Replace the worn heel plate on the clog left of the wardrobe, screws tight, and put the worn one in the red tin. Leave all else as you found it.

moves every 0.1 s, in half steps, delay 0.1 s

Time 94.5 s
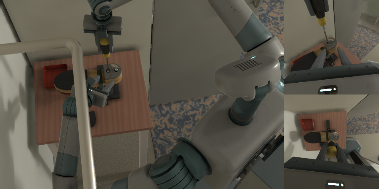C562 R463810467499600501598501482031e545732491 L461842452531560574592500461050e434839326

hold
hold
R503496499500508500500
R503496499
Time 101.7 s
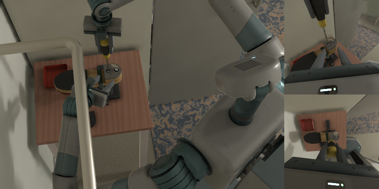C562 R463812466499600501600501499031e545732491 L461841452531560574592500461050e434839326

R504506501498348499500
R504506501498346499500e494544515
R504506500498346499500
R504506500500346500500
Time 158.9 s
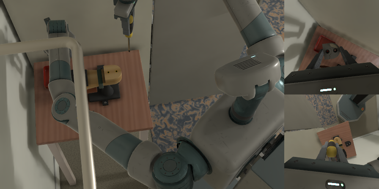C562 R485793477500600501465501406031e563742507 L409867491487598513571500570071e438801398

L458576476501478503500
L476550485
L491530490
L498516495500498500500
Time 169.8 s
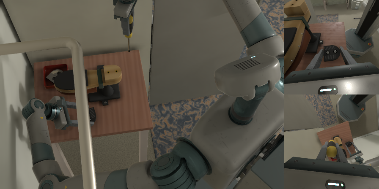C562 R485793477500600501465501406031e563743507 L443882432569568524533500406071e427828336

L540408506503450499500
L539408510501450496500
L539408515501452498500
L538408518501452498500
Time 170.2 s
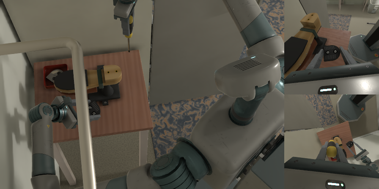C562 R485793477500600501465501406031e563743507 L448868433560569542557500418071e425825322

L536410524501452498500
L536412528501450498500
L536414535503450499500
L537418539503450499500
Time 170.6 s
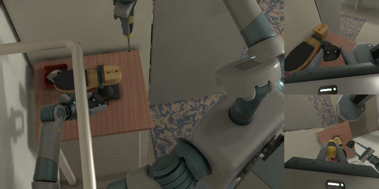C562 R485793477500600501465501406031e563743507 L454854437547568556577500436071e424820315

L536422547501450498500
L535428556501450498500
L536440564500450500500
L535452573500450500500
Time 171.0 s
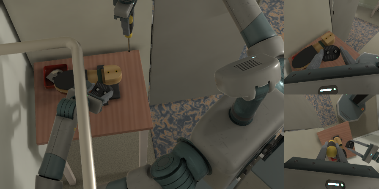C562 R485793477500600501465501406031e562743507 L459842444530568567591500459071e422819319

L535468579502450501500
L531486584503450499500
L528506585503450499500
L523522581502450501500
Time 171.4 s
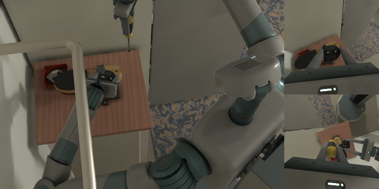C562 R485793477500600501465501406031e562743507 L464837456511568572599500485071e424825336

L520530567500456500500
L515530551500464500500
L510522531
L505516515
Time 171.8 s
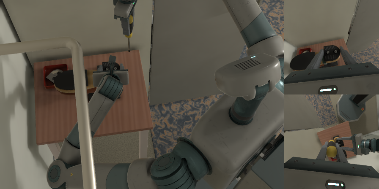C562 R485793477500600501465501406031e562743507 L467841467494568573600500509071e432834354

L503510503
L503506499
hold
L503502499
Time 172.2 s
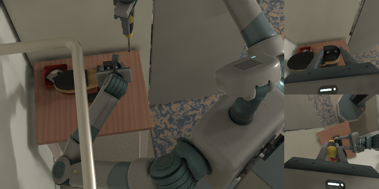C562 R485793477500600501465501406031e563743507 L467843469490568573599500514071e435836356

L503500499
hold
hold
L501502498500496500500
L499506497500494500500
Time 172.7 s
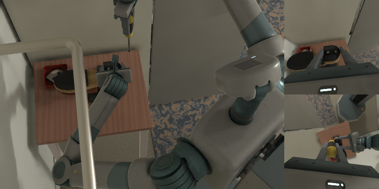C562 R485793477500600501465501406031e563743507 L468844469490568573599499514071e435836356

L499510497
L499512497501496503500
L499512497
L501512498
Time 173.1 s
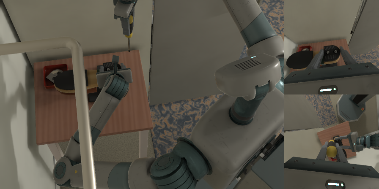C562 R485793477500600501465501406031e563743507 L467845469488568572599500516071e436837356

L503510499500502500500
L504510500
hold
L502502501500502500500
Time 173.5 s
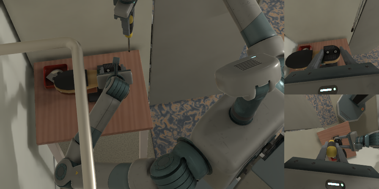C562 R485793477500600501465501406031e563743507 L467848469488568573599500516071e436838355

L502500501
hold
L503498499
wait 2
L503498499500500500514
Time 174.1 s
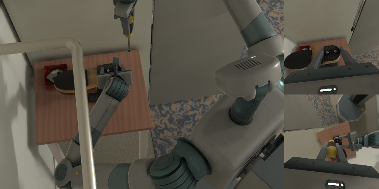C562 R485793477500600501465501406031e563743507 L467848469489568573599500515071e436839354

hold
hold
hold
R491506490 L501494498
R470522476 L501486498
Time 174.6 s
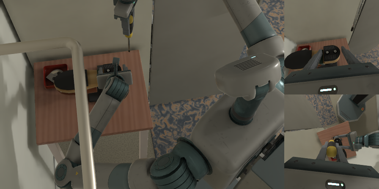C562 R485793477500600501465501406031e563743507 L467848469489568573599500515085e436839354

R448538462 L496476488
R433552452e432526471 L486470469
R434558454e435526469 L470472444
R448558462 L456476418
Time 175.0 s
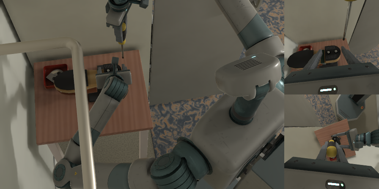C562 R477799472500600501465501406031e556745504 L466845467489568573599500515085e435837354

R469550476 L449482407
R486536486 L452484410
R498522495 L464488431499502502500
R503512499 L479492458
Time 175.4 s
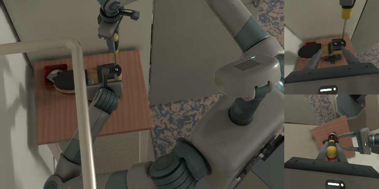C562 R471807468500600501465501406031e549749501 L458842453489568573599500515085e430833339

L492496482
L500498496500500500500
hold
L503498499
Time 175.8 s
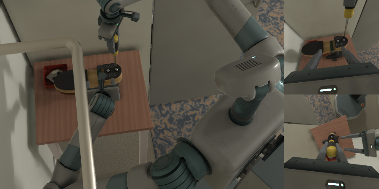C562 R471809468500600501465501406031e549750501 L456842450489568573599500514085e428831332

L503498499
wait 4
R504496501
hold
hold
R504504500
R506508500499494502500
R506510500499468502500
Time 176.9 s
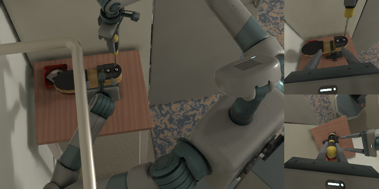C562 R471809468500600501465501406031e549750501 L456842450489568573599500515085e428831332

R504504501497438501500
R504500501500412500500e496512500
R503500499500406500500
R503506499500430500500
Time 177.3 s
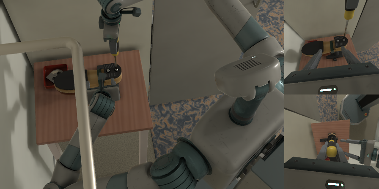C562 R472810468500600500497500400031e549752502 L456842450489568573599500515085e428831332

R503512499500466500500
R503512499500528500500
R502510501500582500500
R504510501500622500500e499490497
